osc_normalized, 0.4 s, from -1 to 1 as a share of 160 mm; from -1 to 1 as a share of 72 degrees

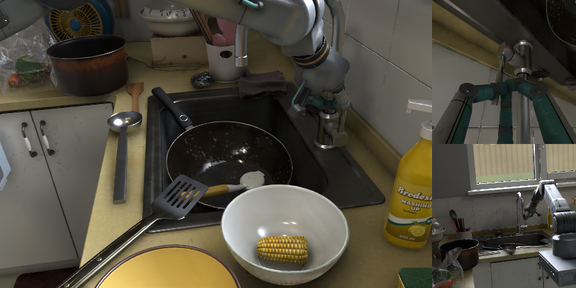R 72 -790 281, 32 -52 -79, 94 26 22, 0, tips 0 -2 140, 6 5 145, -3 6 145. Camera -571 -484 612, 85 -9 -52, -13 -99 -5

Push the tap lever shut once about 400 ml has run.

[0.003, 0.001, 0.000, 0.000, 0.000, 0.000, 0.79, 0.000, -0.212, 0.116, 0.225, 0.121, 0.196, -0.228, 0.121, 0.203]
